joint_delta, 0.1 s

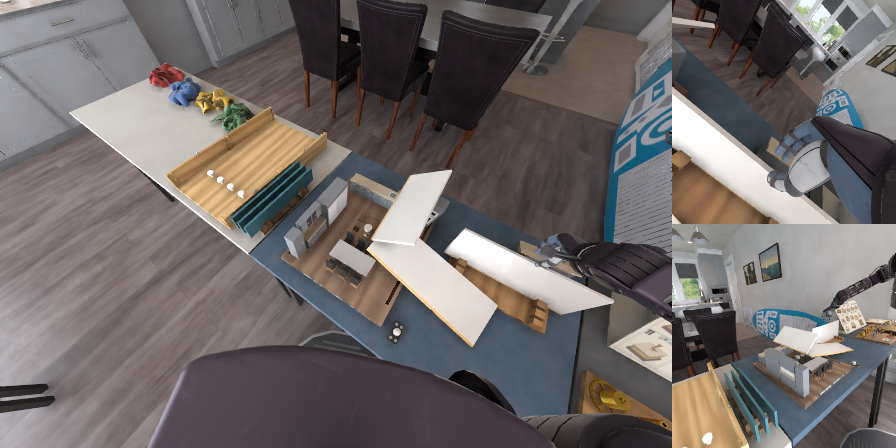R joints 80 92 -106 115 37 -47 74, 412 -431 182, 4 -2 -100, 91 -42 5, 20, tips 13 23 104, 20 55 105, 6 55 105, -8 33 56, -18 33 50. Torso joints 726. Base. Head 10 58. Camera 118 8 673, 52 9 -85, 17 -98 0

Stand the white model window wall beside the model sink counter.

R498499498499496502503501t500500500i500500500m500500500r500500500l500500500 B500500500 E499500
